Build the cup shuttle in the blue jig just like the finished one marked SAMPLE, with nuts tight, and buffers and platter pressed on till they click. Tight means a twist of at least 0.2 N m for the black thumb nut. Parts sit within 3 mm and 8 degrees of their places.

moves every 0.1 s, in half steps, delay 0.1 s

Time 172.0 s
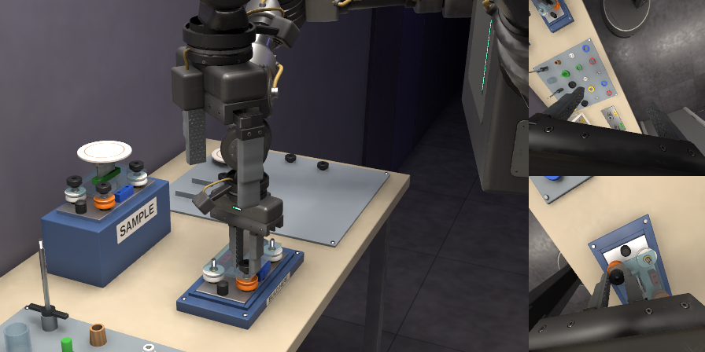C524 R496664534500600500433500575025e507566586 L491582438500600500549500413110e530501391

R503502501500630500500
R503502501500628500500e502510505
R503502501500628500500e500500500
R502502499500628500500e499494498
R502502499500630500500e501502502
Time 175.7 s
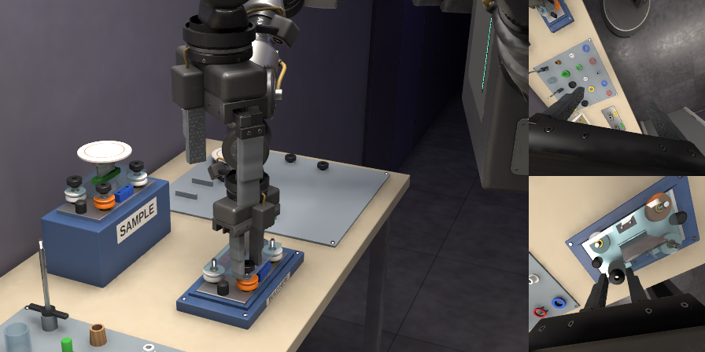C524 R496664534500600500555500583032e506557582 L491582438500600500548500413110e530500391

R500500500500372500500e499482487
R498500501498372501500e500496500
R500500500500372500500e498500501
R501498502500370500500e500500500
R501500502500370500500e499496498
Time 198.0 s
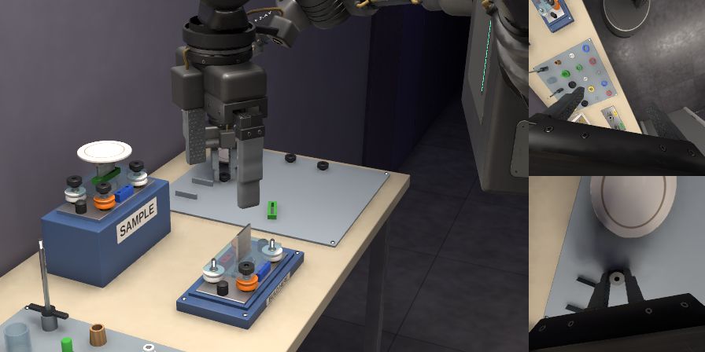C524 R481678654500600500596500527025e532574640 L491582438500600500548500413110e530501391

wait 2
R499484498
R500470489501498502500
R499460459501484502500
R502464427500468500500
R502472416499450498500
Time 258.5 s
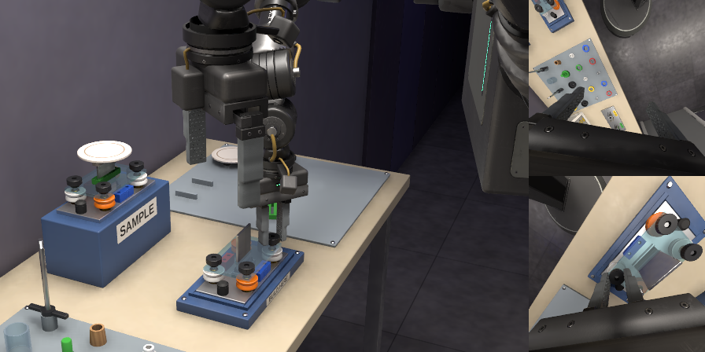C524 R507664557500600500408500462025e511559607 L491582438500600500548500413110e530501391

R500500500500628500500
R500500500500628500500
R500500500500630500500
R500500500500630500500
R501500502500630500500e504516505
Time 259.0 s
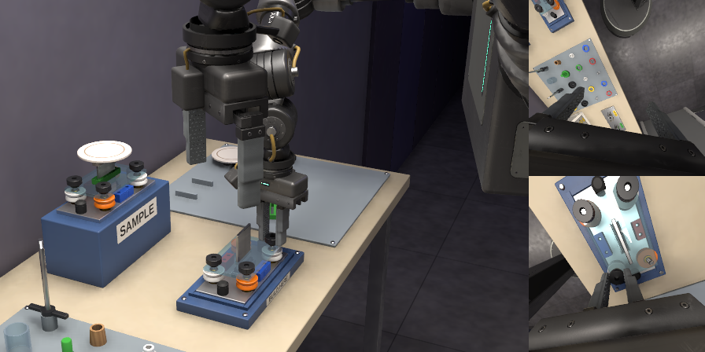C524 R507664557500600500433500575025e512566611 L491582438500600500549500413110e530501391

R501500502500630500500
R502500499500630500500
R502500499500630500500e503516503
R502500499500630500500e499500498
R502500499500628500500e498498496
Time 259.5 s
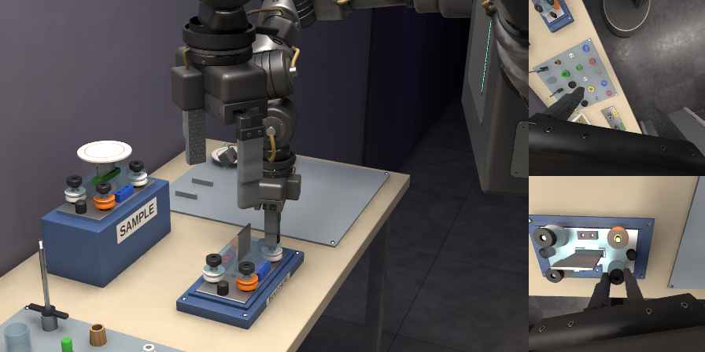C524 R507664557500600500528500596025e513570612 L491582438500600500549500413110e530501391

R502500499500628500500
R502500499499628498500e499498498
R502500499500630500500e498496496
R500500500500630500500
R500500500500628500500e499498498
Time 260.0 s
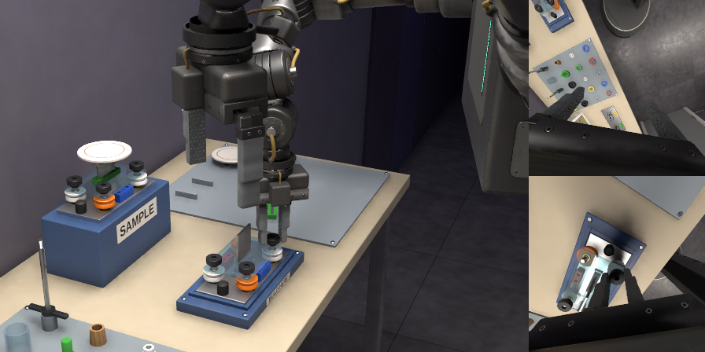C524 R507664557500600500600500506025e513570612 L491582438500600500548500413110e530501391

R500500500500626500500e497492499
R500500500500618500500
R500500500500600500500
R500500500500560500500
R500500500500526500500
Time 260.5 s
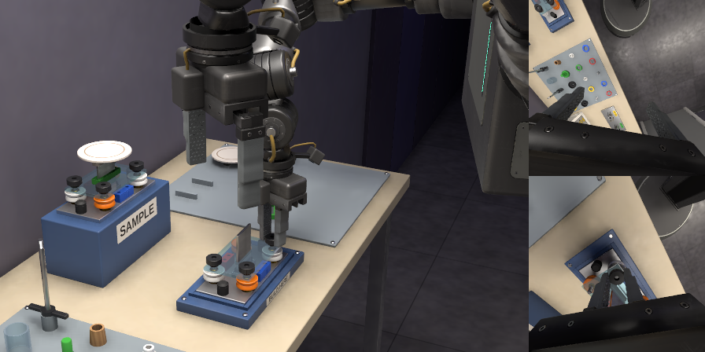C524 R507664557500600500561500421025e514571612 L491582438500600500549500413110e530501391

hold
hold
hold
R500500500500500500510
R500500500500500500507
hold
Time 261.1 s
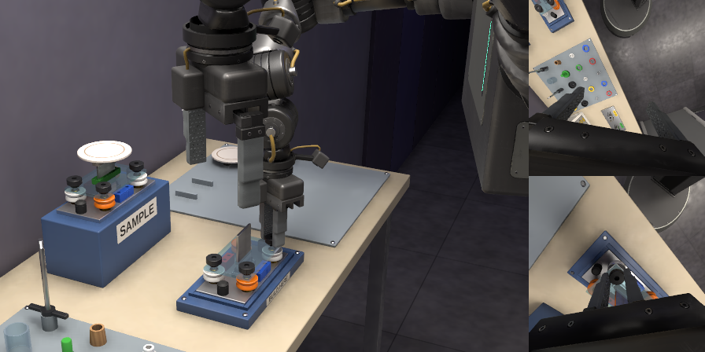C524 R507664557500600500556500417025e514571612 L491582438500600500548500413110e530501391

hold
R500500500500478500500
R500500500500444500500e497486497
R500500500500410500500
R501498502500386500500
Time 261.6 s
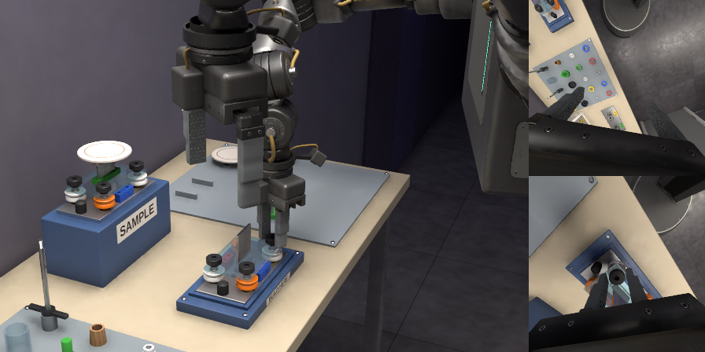C524 R507664557500600500575500434032e513569611 L491582438500600500548500413110e530501391

R502500499500376500500e495478498
R503500501500372500500
R500500500500372500500
R500498500500372500500e494474492
R500498500500372500500
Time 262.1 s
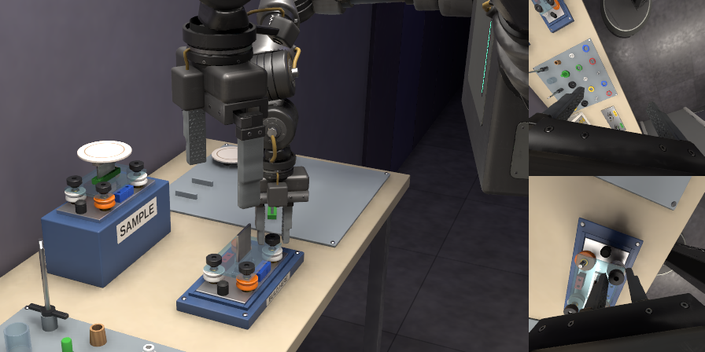C524 R507665557500600500597500525032e512566610 L491582438500600500549500413110e530501391

R500498500500370500500
R500500500500370500500
R501500502500370500500e495476489
R500500500500372500500
R498498501500372500500
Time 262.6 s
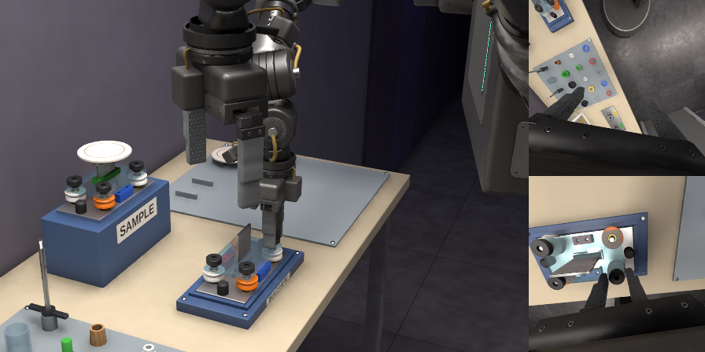C524 R507664557500600500520500598032e511560607 L491582438500600500548500413110e530501391

R500500500500372500500
R500500500500372500500e500496500 Le500502500
R500500500500372500500
R500500500499370498500e502506505 Le500502500
R500498500500370500500
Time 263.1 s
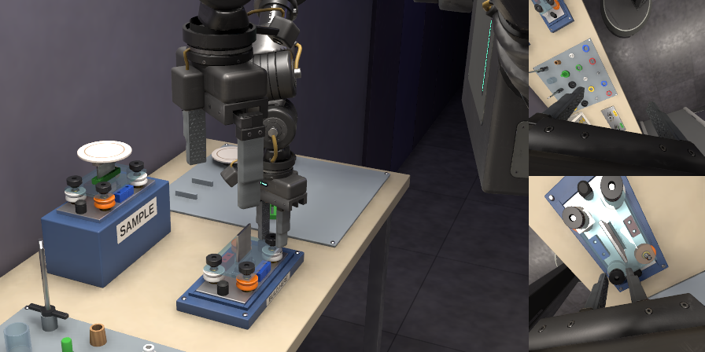C524 R507664557500600500414500552032e510557605 L491582438500600500548500413110e530501391

R502500499500372500500
R500500500500372500500e501500502 Le500500500
R500500500499372498500
R500500500500378500500
R500498500498390501500
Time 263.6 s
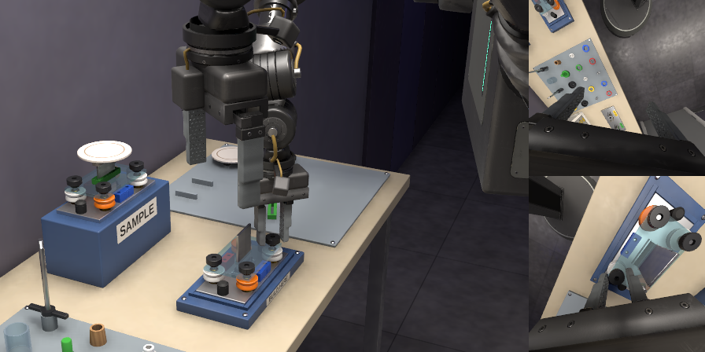C524 R507664557500600500411500455032e510557605 L491582438500600500548500413110e530502391

R501500502500418500483
R500500500500460500500
R500500500500488500500
hold
hold
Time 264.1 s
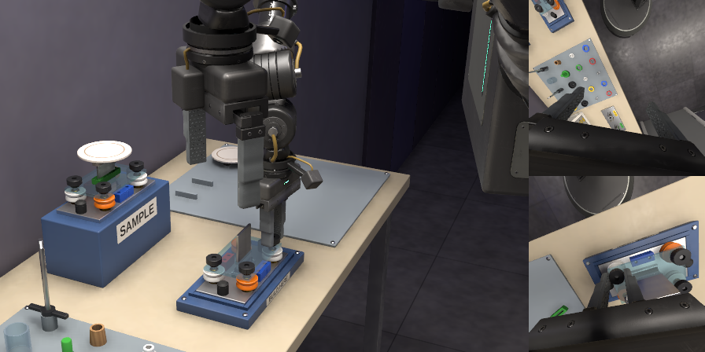C524 R507664557500600500450500414025e509554604 L491582438500600500548500413110e530502391

hold
R500500500500520500500
R500500500500556500500
R500502500500592500500
R500502500500614500500
R500502500500624500500
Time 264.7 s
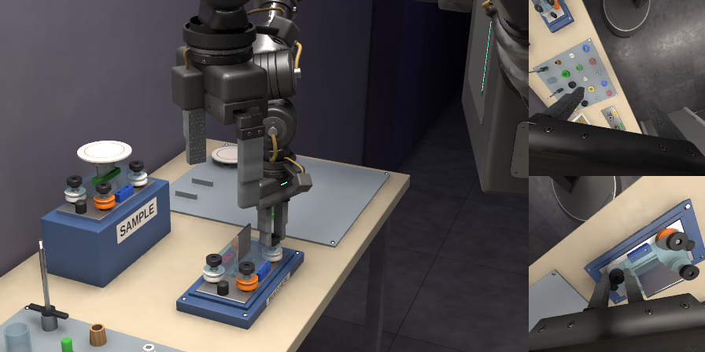C524 R507664557500600500418500443025e510557606 L491582438500600500548500413110e530502391

R500500500500628500500e504520509
R500500500500628500500
R500500500500630500500
R500500500500630500500
R500500500500628500500e505518511
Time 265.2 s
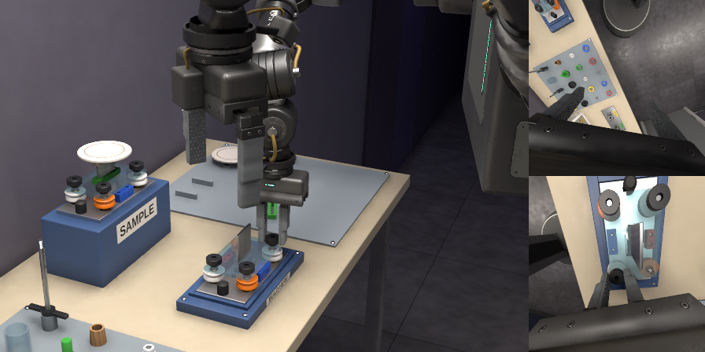C524 R507664557500600500408500539025e511562609 L491582438500600500548500413110e530501391

R500500500500628500500
R500500500500630500500
R500500500500630500500
R500500500500630500500
R500500500500630500500e505518506
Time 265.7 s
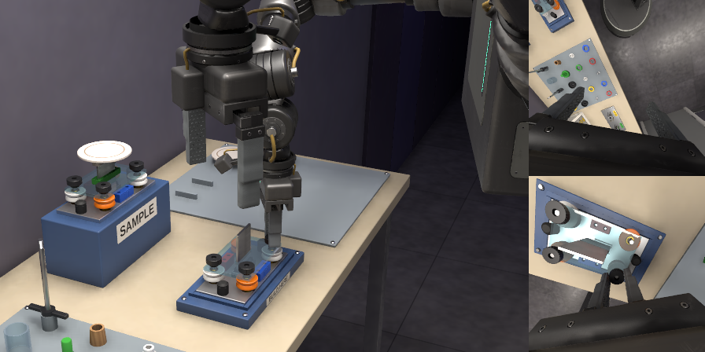C524 R507664557500600500494500600025e513567611 L491582438500600500549500413110e530502391

R500500500500628500500e502504504
R502502499500628500500e498496496
R502502499500628500500
R502502499500628500500e502506504
R502502499500628500500e499494503
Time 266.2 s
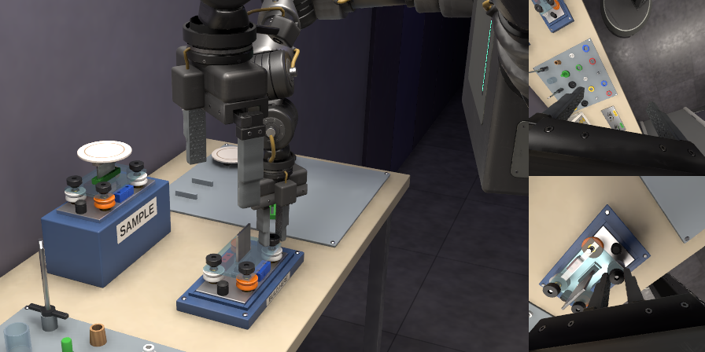C524 R507664557500600500588500548025e513570611 L491582438500600500548500413110e530501391

R502502499500630500500
R502502499500630500500e502506505
R502502499500624500500e499498498
R502500499500610500500e497490499
R502500499500582500500
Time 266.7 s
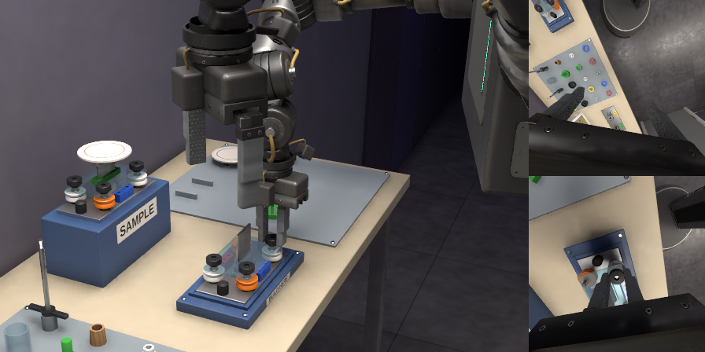C524 R507664557500600500583500444025e513570611 L491582438500600500548500413110e530501391

R502500499500542500500
hold
hold
hold
R502500499500500500510
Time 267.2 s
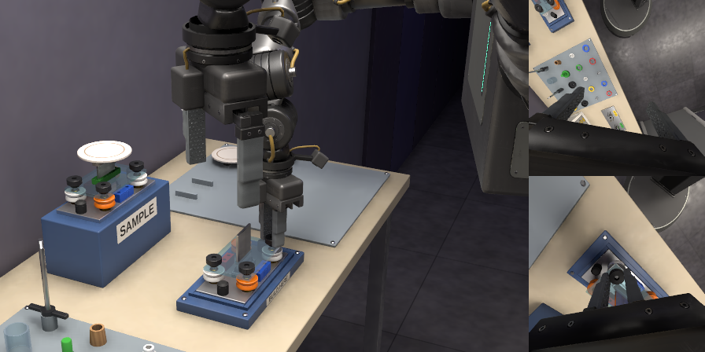C524 R507665557500600500556500417025e513569612 L491582438500600500548500413110e530502391

R502500499500500500507
hold
hold
R501500502500478500500
R501500502500444500500
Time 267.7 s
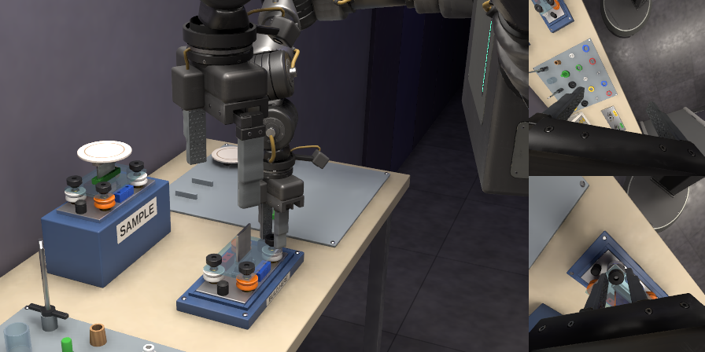C524 R507665557500600500557500418032e513570612 L491582438500600500548500413110e530502391

R500500500500410500500
R500500500500386500500e493478490
R500500500500374500500
R498498501498372501500
R500500500498372501500e496478495
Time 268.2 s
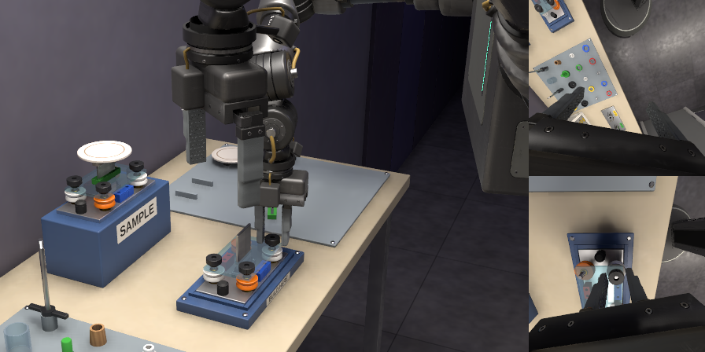C524 R507665557501600500600499503032e512565610 L491582438500600500548500413110e530501391

R499500503501372502500
R501500502501370502500
R500498500500370500500e494476487
R500498500500372500500
R500498500500370500500
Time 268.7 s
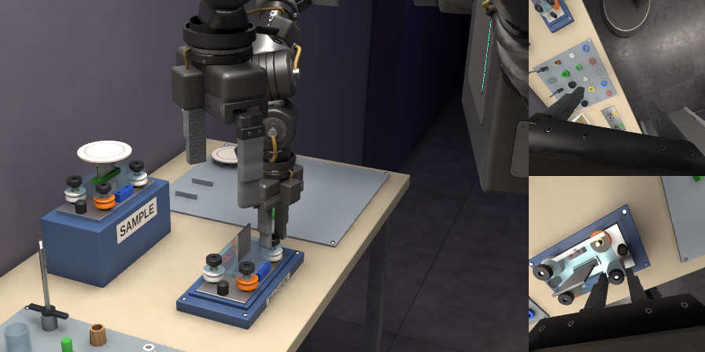C524 R507665558500600500552500586032e511561608 L491582438500600500548500413110e530501391

R500500500500370500500e494476487 Le500502500
R500500500500372500500e498492496 Le500502500
R500500500500372500500
R500500500500372500500e501500502 Le500500500
R498500501500372500500e502502504 Le500500500
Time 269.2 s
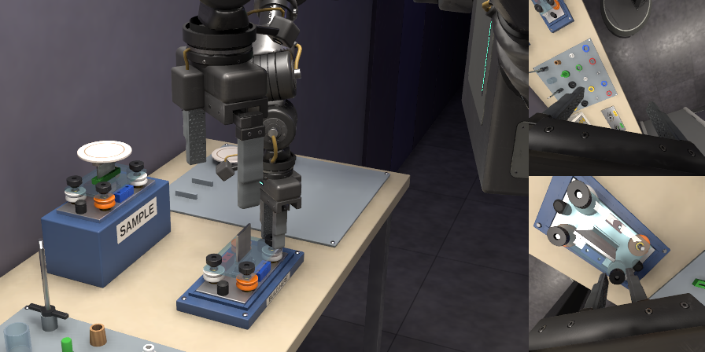C524 R507665557500600500436500577032e510557605 L491582438500600500548500413110e530502391

R500500500500372500500
R500500500500370500500e500498500 Le500500500
R500498500500372500500e501500502 Le500500500
R502500499500372500500
R502500499500372500500e501502502 Le500500500
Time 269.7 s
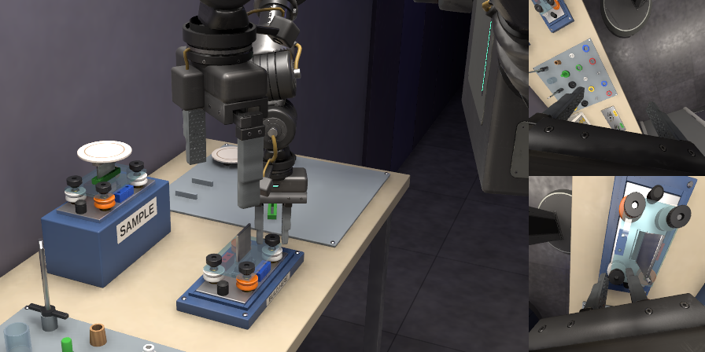C524 R507664557500600500401500488032e510557605 L491582438500600500548500413110e530502391

R500500500500376500500
R500500500499390498500
R500498500500420500483
R501500502500460500500
R500500500
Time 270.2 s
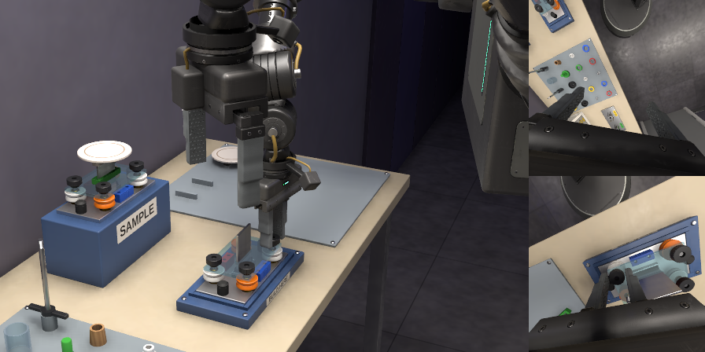C524 R507665557500600500448500415025e510556604 L491582438500600500548500413110e530502391

R500500500500498500500
R500500500500518500500
R500500500500552500500
R500500500500584500500
R500500500500606500500
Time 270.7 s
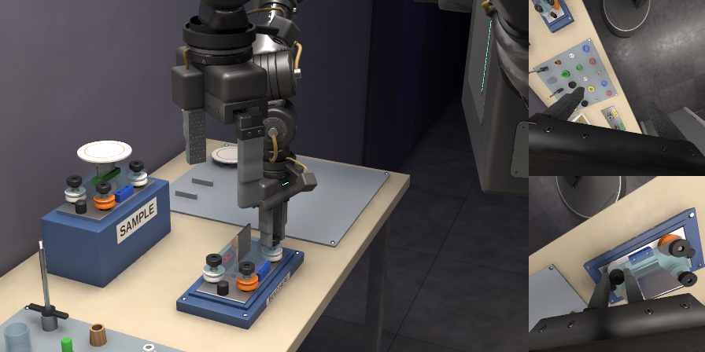C524 R507665557500600500432500427024e510556605 L491582438500600500548500413110e530502391

R500500500500616500500
R500500500500620500500
R500500500500620500500
R500500500500620500500
R500500500500620500500e504514509
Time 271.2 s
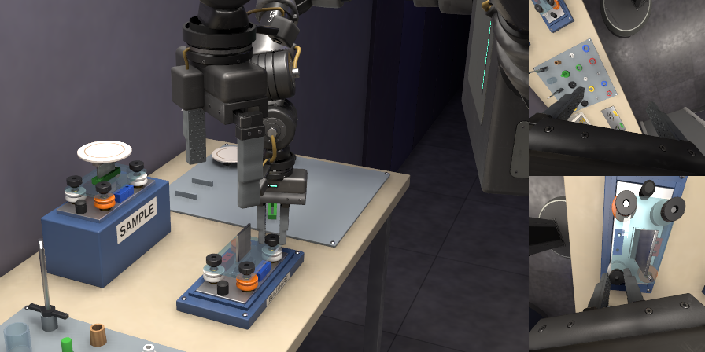C524 R507665557500600500402500519024e511562608 L491582438500600500548500413110e530502391

R501500502500618500500
R501500502500620500500
R501500502500620500500
R501500502500620500500
R503500501500620500500
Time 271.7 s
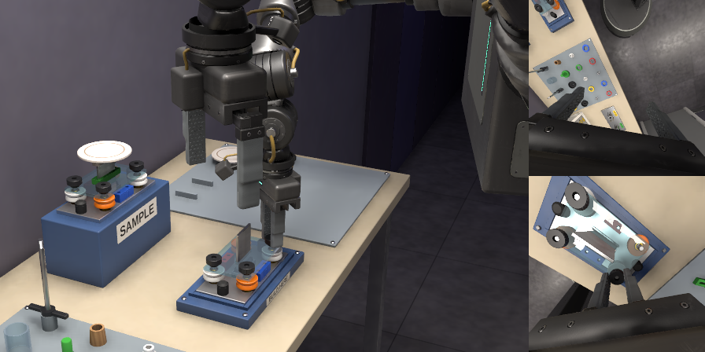C524 R507665557500600500466500594024e512567611 L491582438500600500549500413110e530502391

R503500501500620500500e505516506
R502500499500620500500e502504504
R502500499500618500500e498492501
R502500499500620500500
R502500499500620500500e502506504
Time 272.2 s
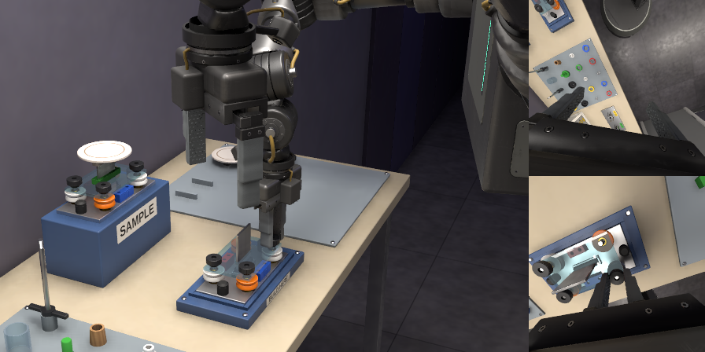C524 R507665558500600500564500577024e513570611 L491582438500600500548500413110e530502391

R502500499500620500500e499498498
R502500499500620500500e498492501
R502500499500618500500
R502500499500612500500e501502502
R502500499498602501500e499494498
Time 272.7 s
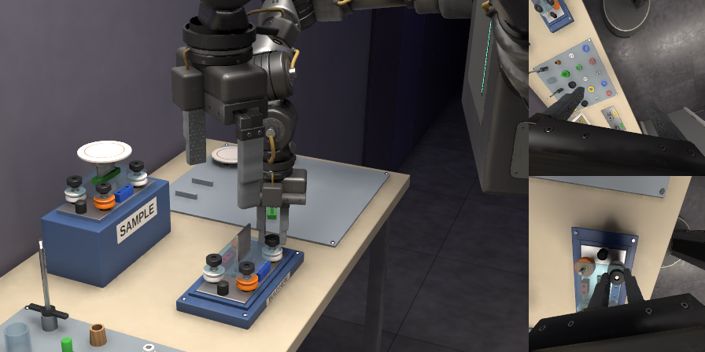C524 R507665557500600500599500484024e513570612 L491582438500600500548500413110e530502391

R500502500500590500500
R500500500500582500500
R500500500500574500500
R500500500500574500500e503512503
R500500500500558500500
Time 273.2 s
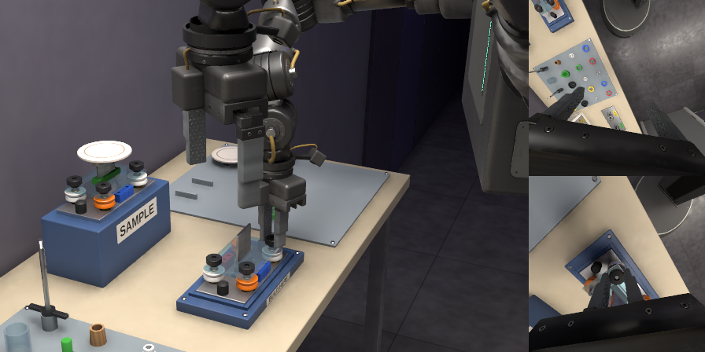C524 R507665557500600500558500418024e514571612 L491582438500600500548500413110e530502391

R500502500500532500500
R500500500500512500500
hold
hold
R500500500500504500510
R500500500500502500508
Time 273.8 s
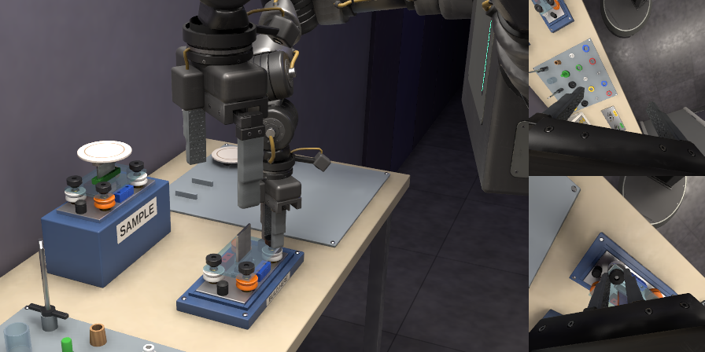C524 R507665557500600500547500411024e514572612 L491582438500600500548500413110e530502391

hold
R501500502500502500500
R501498502
R501486502e494472496
R501472506500500500509e493450503
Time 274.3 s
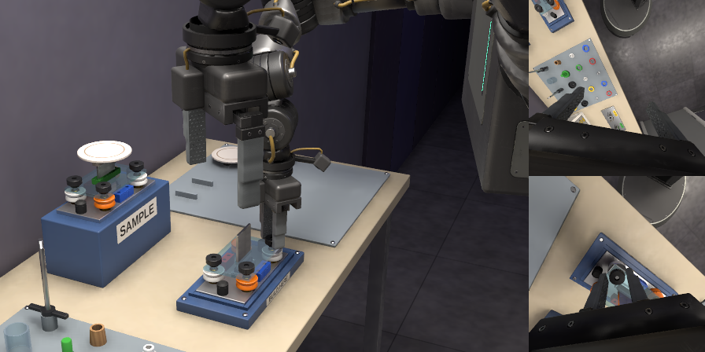C524 R507665557500600500545500411032e514572612 L491582438500600500548500413110e530502391

R504466538500496500500e507448534
R509472575500490500500
R511488603500480500500
R514502614500470500500
R513512617500462500500
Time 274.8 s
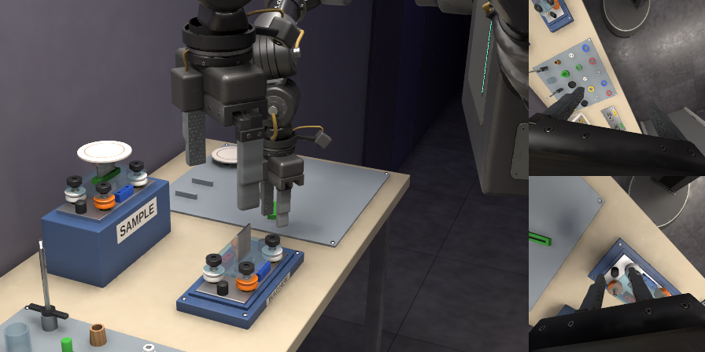C524 R508659570500600500551500414041e518563623 L491583438500600501549501413110e530502391

R511514613500460500500e565494587
R511514613500458500500e567488580
R512512611500460500500
R513514612500458500500
R512512615500458500500
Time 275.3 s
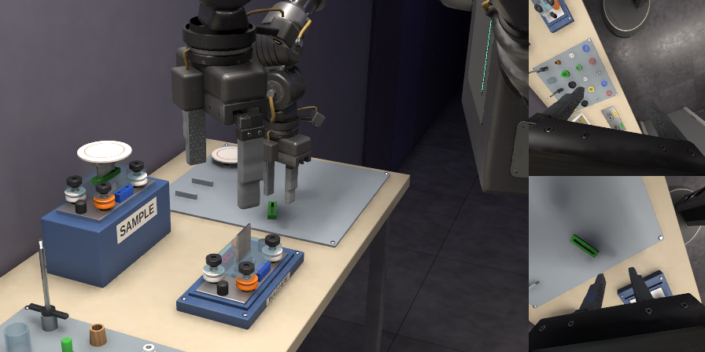C524 R511662599500600500577500437041e534561645 L491583438500600500549500413110e530502391

R512514615500458500500
R513514612500460500500e564492546
R511512611501460502500
R511512611501458502500
R514514614502458499500e560510532
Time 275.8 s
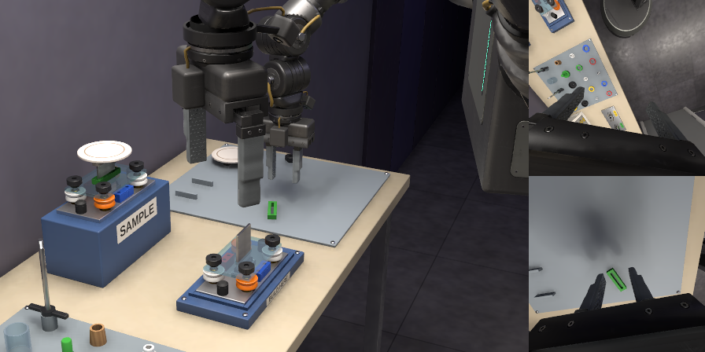C524 R514666630500600499596500471041e554560661 L491582439500600500548500413110e530502391

R514514614502458499500
R514514614500458500500
R511512613501458502500
R511514613501460502500
R510512610501462502500
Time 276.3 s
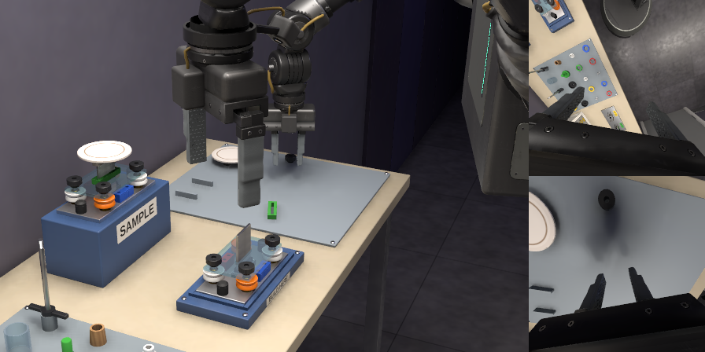C524 R516669656500600500600500504041e564561665 L491582439500600500548500413110e530502391

R513514606500470500500
R511514594502478499500
R508514567502488499500
R503512540
R501508517
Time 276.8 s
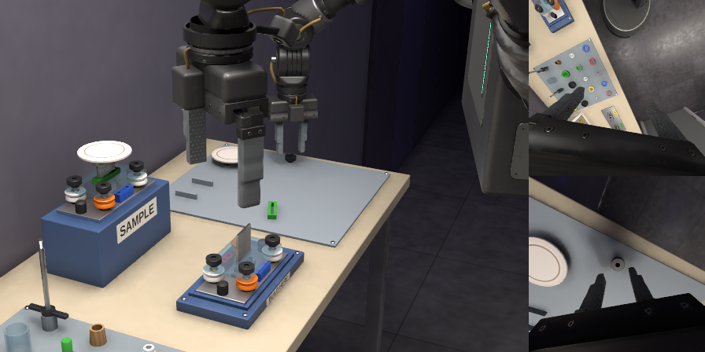C524 R519672680500600500596500527041e565564666 L491582439500600500548500413110e530502391

R500502504501500502500
hold
hold
hold
R500514500
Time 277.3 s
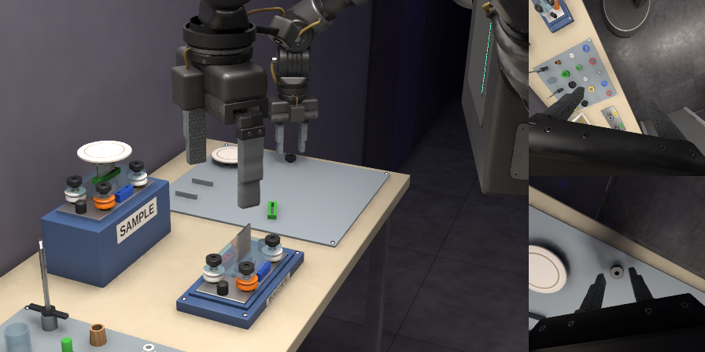C524 R519673682500600500596500527041e564565666 L491582438500600500548500413110e530502391

R499524498
R499526498
R500516500
Re502512499
R502502499
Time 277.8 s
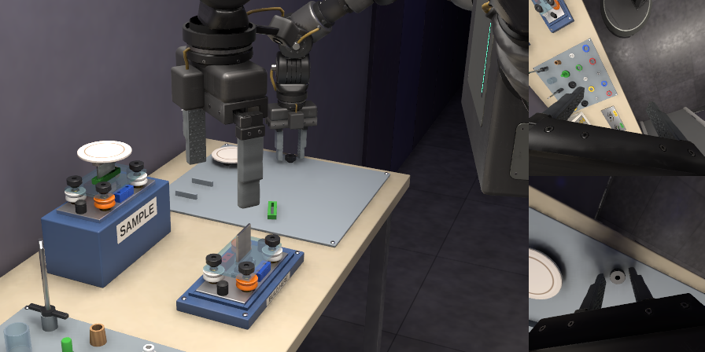C524 R519678682500600500596500527041e563567665 L491582438500600500548500413110e530502391

hold
R500500500500500500474
hold
hold
R500500500
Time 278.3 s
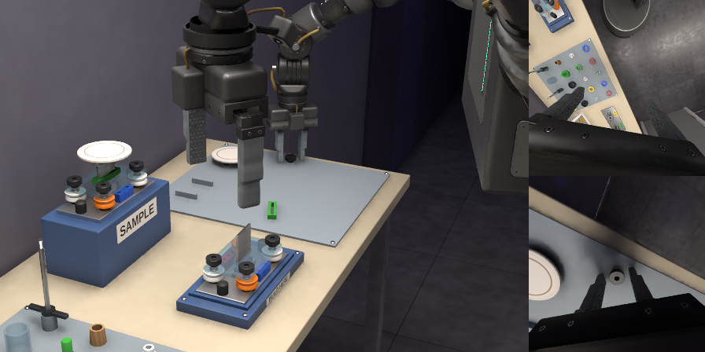C524 R519678682500600500596500527034e563568665 L491582438500600500548500413110e530502391

hold
hold
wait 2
R499488492
R495476480500496500500
R489472452500482500500
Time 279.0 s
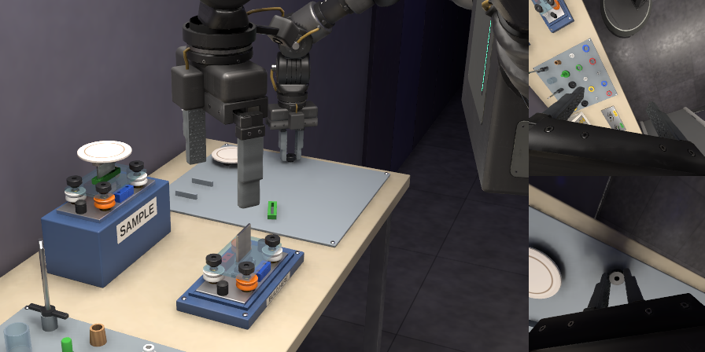C524 R519677681500600500596500527024e564568665 L491582439500600500548500413110e530502391

R483474424500464500500
R482480416500446500500
R482486420500436500500
R483490429499430498500
R483490433500430500500
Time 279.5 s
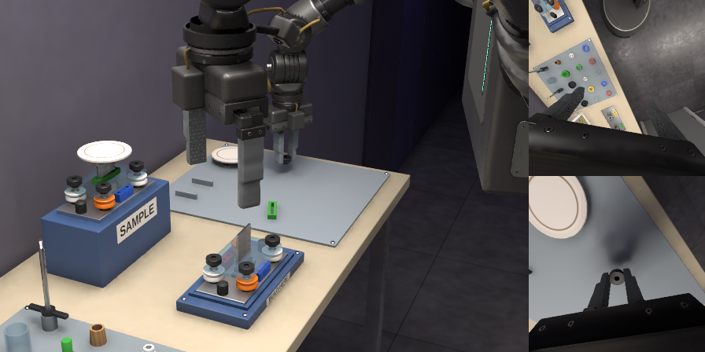C524 R515672664500600500578500563024e563563665 L491582438500600500549500413110e530502391

R485490432500430500500
R488492433498430501500
R485490432497430499500
R486492434500430500500e469498485
R483490433500430500500e476506486
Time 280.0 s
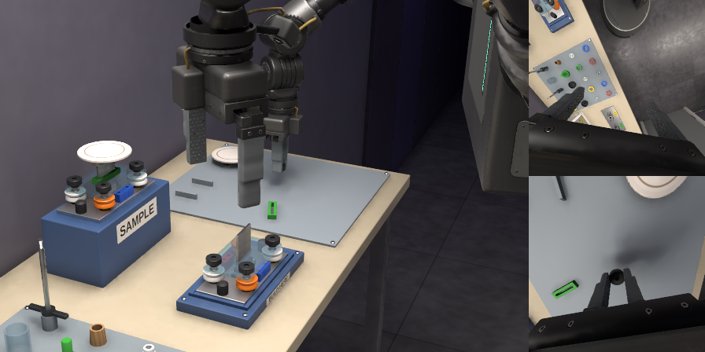C524 R511669645500600500521500598024e555561662 L491582438500600500548500413110e530502391

R485490432500430500500e476508486
R485490432500432500500e467500480 Le503496503
R485492432500430500500
R483490433500430500500
R486492434499430498500
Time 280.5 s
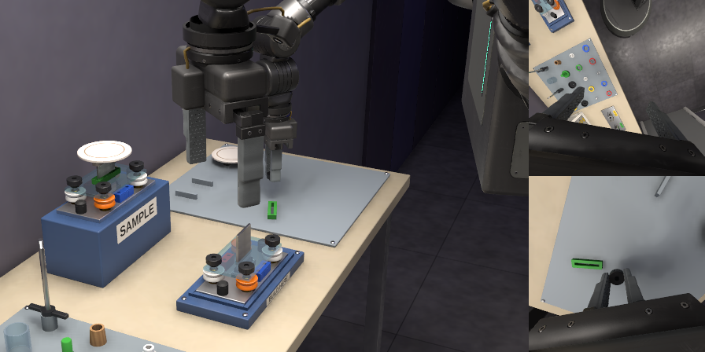C524 R508667630500600500467500594024e549561658 L491582438500600500549500413110e530501391

R485490432498430501500
R486490434498432501500
R485490432500430500500
R485490432500430500500e447486456
R485492432500430500500
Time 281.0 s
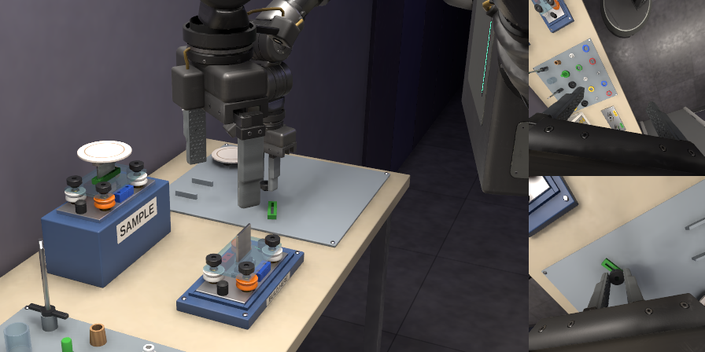C524 R504665611500600500415500552024e536558648 L491582439500600500549500413110e530501391

R485490432500430500500
R486490434500430500500
R485490432500430500500
R485490432500430500500
R486490434500430500500
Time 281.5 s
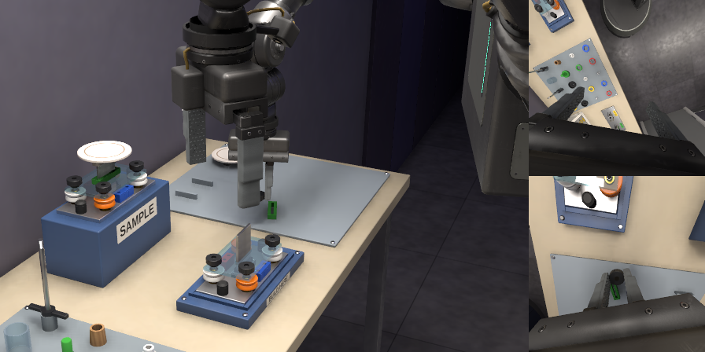C524 R500662596500600500400500500024e527556638 L491582438500600500549500413110e530501391

R485490432498430501500
R485492432500430500500e461484443
R485492432500430500500e462484434
R484490430500432500500
R485492423500440500500
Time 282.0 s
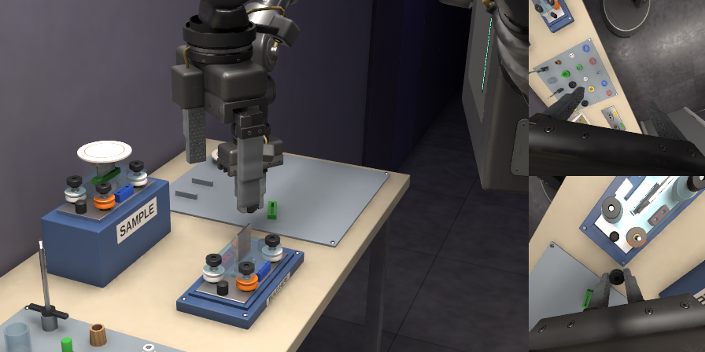C524 R497660579500600500419500442024e518553624 L491583438500600500548500413110e530500391

R482488420500452500500
R487498436500472500500
R490504458500488500500
R496508482
R500508496
